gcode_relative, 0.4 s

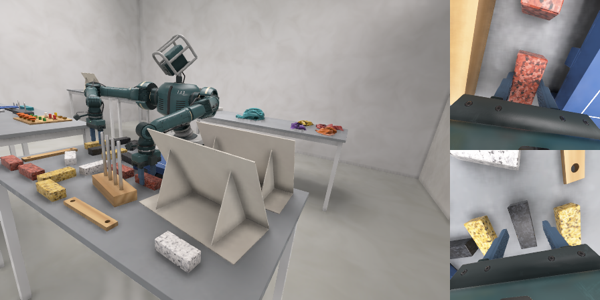R 396 -302 73, 1 0 -100, -32 -95 -1, 70. L 613 158 21, 0 1 -100, -96 28 0, 45. Base. Camera 1346 664 432, -93 -23 -29, -27 96 8

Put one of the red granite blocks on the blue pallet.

T2 G91 G1 X-10.1 Y0.6 Z58.6 A0.0 B0.0 C0.0 S34.9
